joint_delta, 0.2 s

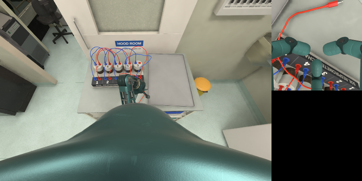R joints -11 6 123 -45 -112 -112, 419 -12 1018, 14 1 -99, -20 98 -2, 24, tips 0 -20 136, 17 10 136, -18 10 136. Torso joints 808. Base. Head 0 63. Camera 93 0 1683, 45 0 -89, 0 -100 0

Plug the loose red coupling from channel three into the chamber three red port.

R548516410555498503501t500500500i500500500m500500500 E501500
